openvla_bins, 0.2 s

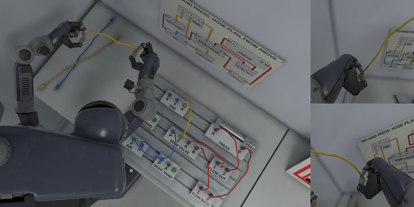R -69 -199 972, -52 -66 54, 72 -68 -13, 2, tips 18 34 107, 19 57 108, 6 45 64, -10 43 56, -22 42 51. L -269 -256 1030, 74 10 66, -21 97 9, 2, tips 17 -34 106, 18 -57 108, 7 -45 63, -10 -43 56, -22 -42 51. Base. Camera 1237, 0 -20 -98

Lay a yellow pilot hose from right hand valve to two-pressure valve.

128 128 128 128 128 128 0 128 128 128 128 128 128 128 128 128 128 128 128 128 128 128 128 128 128 128 128 128 0 128 128 128 128 128 128 128 128 128 128 128 128 128 128 128 128 128 127
